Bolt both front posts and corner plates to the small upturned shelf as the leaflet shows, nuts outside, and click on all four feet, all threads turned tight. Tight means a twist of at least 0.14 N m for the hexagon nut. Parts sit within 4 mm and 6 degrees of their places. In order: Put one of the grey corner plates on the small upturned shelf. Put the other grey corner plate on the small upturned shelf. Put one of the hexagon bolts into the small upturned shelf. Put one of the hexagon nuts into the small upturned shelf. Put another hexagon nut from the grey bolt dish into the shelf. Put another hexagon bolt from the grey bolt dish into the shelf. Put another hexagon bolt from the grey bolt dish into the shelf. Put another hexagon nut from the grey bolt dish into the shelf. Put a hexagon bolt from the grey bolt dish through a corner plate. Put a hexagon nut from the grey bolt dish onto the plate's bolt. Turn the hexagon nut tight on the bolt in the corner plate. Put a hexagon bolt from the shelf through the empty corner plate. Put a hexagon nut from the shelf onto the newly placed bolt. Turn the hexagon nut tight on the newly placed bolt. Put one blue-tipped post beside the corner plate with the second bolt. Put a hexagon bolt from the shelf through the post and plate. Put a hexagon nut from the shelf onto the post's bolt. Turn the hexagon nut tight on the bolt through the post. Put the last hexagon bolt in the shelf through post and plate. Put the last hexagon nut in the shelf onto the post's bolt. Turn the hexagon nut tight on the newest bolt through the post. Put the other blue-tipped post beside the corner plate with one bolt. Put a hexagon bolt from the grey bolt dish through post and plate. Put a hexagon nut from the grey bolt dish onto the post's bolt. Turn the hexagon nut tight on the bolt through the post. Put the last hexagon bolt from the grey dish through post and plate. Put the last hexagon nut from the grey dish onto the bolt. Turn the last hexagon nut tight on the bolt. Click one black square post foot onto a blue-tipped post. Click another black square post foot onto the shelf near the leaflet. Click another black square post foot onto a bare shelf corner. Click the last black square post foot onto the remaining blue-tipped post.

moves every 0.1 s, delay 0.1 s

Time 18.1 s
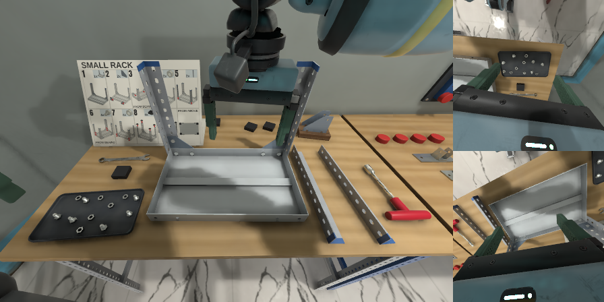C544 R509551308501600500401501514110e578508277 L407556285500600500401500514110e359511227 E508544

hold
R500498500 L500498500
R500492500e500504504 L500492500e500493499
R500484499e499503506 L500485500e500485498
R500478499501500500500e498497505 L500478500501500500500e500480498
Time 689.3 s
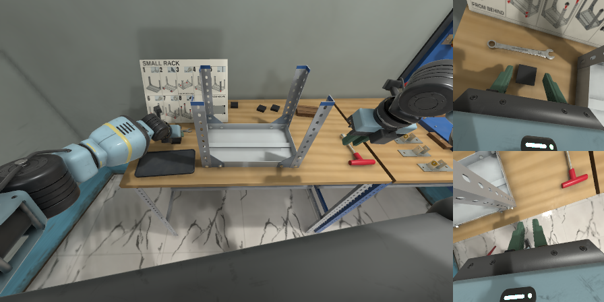C549 R589588334503594534600500491018e642546261 L439636392499577564600500501063e414570288 E490549

hold
L500502500
L500509500
L500517500
L500518501
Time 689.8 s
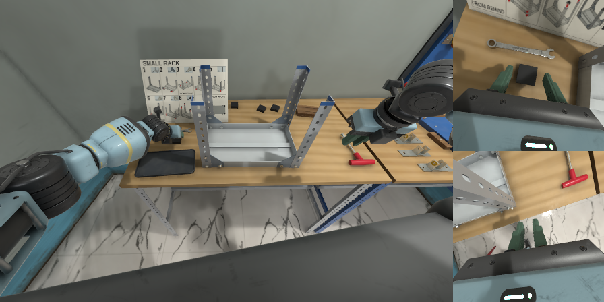C549 R589588334503594534600500491018e642546261 L439637392499577564600500502063e414571288 E490549

L500514501
L500508500
hold
hold
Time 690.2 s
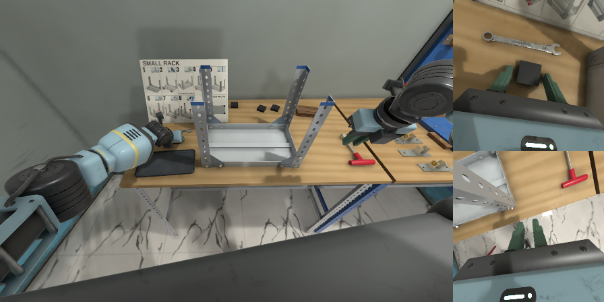C549 R589588334503594534600500491018e642546260 L439643392499577564600500502063e418574288 E490549

hold
L500500500500500500460
L500500500500500500460
L500500500500500500460
L500500500500500500460
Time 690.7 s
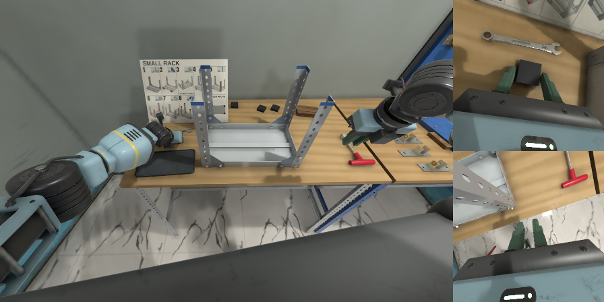C549 R589588334503594534600500491018e642546260 L439643392499577564600500502045e418574288 E490549

L500500500500500500490
L500500500500500500490
L500500500500500500490
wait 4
L500486498
L501473495
L503468484
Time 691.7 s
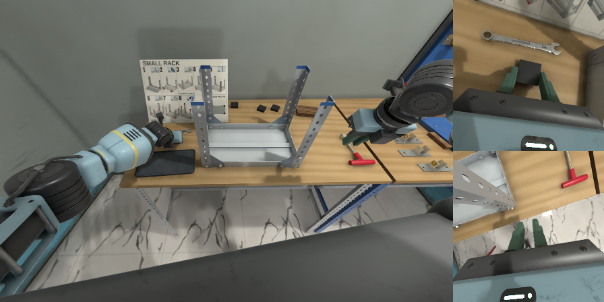C549 R589588334503594534600500491018e642546260 L439642392499577564600500502044e416573288 E490549

L507473472
L509472464e463481488
L511468459
L512464455
